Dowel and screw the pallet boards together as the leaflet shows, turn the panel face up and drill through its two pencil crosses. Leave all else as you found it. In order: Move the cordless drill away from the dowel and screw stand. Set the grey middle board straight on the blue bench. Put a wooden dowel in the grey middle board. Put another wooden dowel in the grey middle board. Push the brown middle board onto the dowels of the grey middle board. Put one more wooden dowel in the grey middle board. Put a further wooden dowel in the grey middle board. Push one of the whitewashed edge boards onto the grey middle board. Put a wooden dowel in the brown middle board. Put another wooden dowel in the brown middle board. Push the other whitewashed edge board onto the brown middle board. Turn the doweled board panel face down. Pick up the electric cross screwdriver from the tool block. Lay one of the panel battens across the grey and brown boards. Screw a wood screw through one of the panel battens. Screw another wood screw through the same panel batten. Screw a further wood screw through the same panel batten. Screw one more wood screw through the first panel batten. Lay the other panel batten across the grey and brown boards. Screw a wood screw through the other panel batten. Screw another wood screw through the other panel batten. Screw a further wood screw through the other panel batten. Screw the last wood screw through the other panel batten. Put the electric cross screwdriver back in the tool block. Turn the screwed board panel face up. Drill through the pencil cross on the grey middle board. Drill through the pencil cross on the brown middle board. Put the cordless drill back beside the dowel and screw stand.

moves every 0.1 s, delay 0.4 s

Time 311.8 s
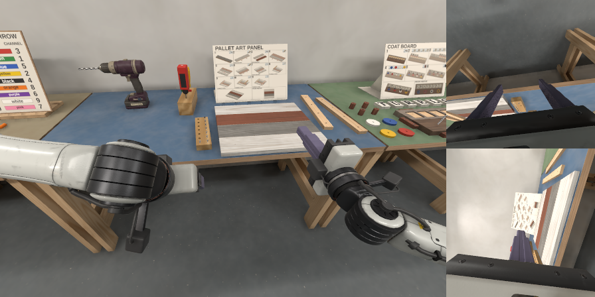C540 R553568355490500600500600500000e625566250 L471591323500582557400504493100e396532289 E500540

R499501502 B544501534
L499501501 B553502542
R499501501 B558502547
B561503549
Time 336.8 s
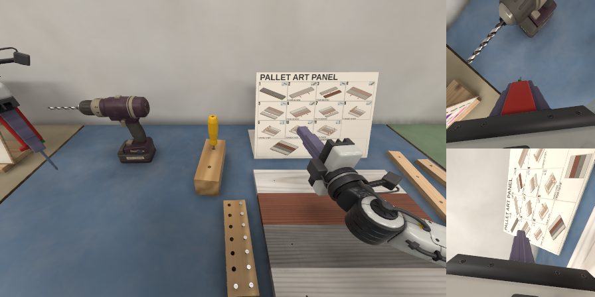C540 R553568355490500599500600500000e625566250 L371575344500600500582500443042e378517270 E500540

hold
L501498500
hold
L500498499
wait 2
R500498500 L500497500
R500491500e500491500 L500490500e500490499
R500482500e500482500 L501481500e500481499
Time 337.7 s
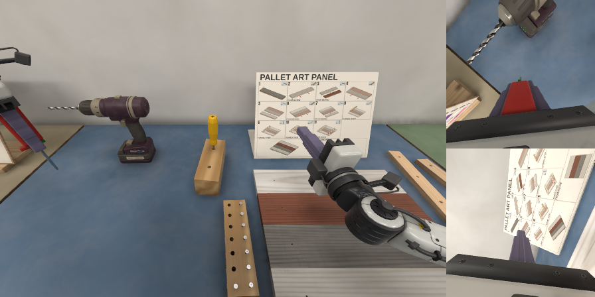C540 R553568355490500600500600500000e625566250 L372575344499600500582500442042e378517270 E500540

R500477499e500478500 L501475500e500477500
R500476500e500477500 L500475500e500477500
R501477500e500477500 L500477500e500477500
R501482500e500480499 L500481500e499479499
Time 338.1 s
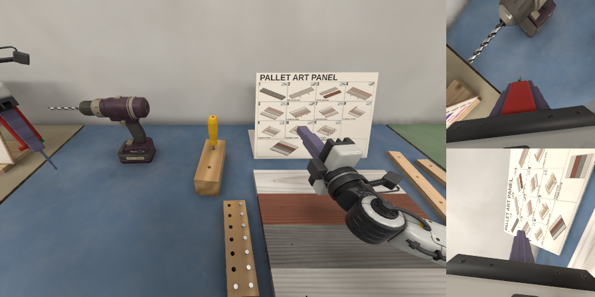C540 R553568355490500600500600500000e625566250 L371575344500600500582500442042e378517270 E500540

R500491500e500488499 L500489500e500489499
Le500497499
R500500500
hold
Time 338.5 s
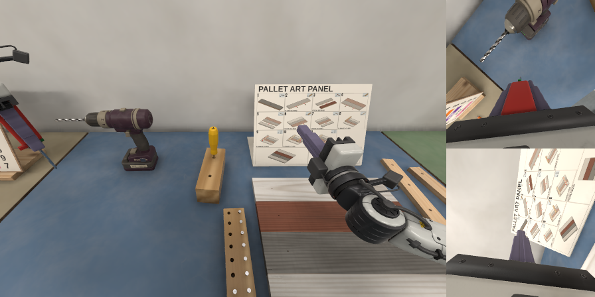C540 R553567355490500600500600500000e625566250 L372574344500600500582500442042e379517270 E500540

hold
hold
B498500502
B496500507
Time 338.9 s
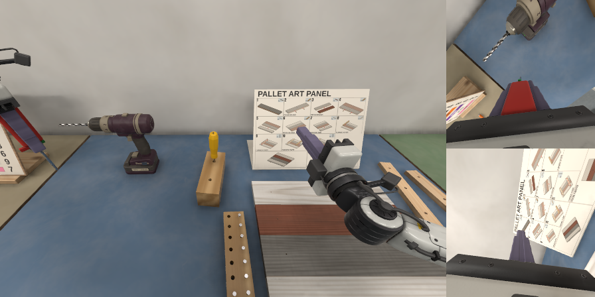C540 R553568355490500599500600500000e625567250 L371575344500600500582500442042e378517270 E500540

R500499499 B493500514
B489500522
B485500529
R499499499 L499498498 B482499535
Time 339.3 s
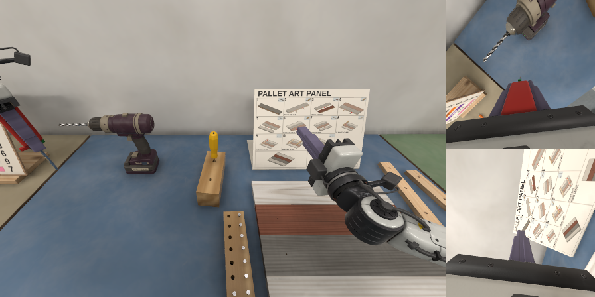C540 R553568355490500600500600500000e625566250 L372575344500600500582500442042e378517270 E500540

B480499541
B477499548
B473499554
B470498559
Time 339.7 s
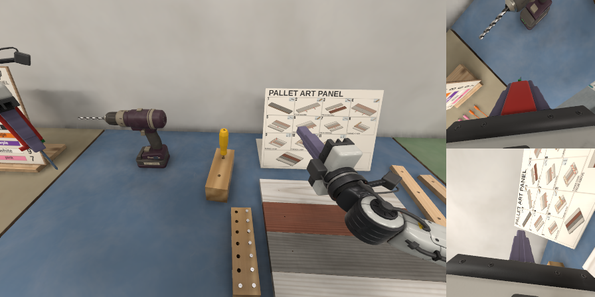C540 R553568355490500600500600500000e625566250 L372575344499600500582500442042e378517270 E500540

R500499499 L500498498 B468498563
R500500500 B467498567
B465498571
B463497575
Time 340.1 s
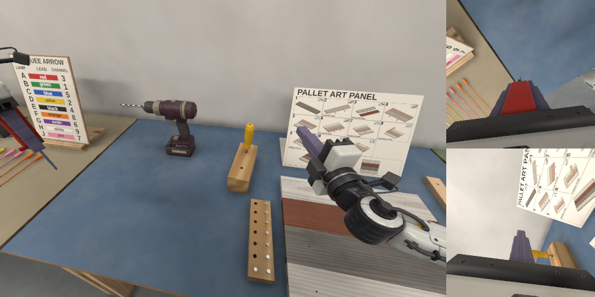C540 R553568355490500600500600500000e624567251 L371575344499600500582500442042e377517265 E500540

R500499499 B461497578
L500498499 B460497580
B460497581
R500500500 B460497582
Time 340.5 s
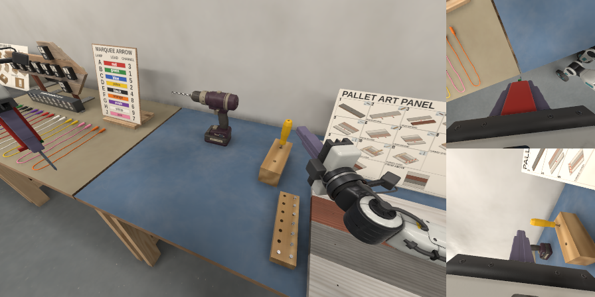C540 R553568355490500600500600500000e625567250 L371575344500600500582500442042e378517269 E500540

B459497582
B459497581
B460497580
B461497579
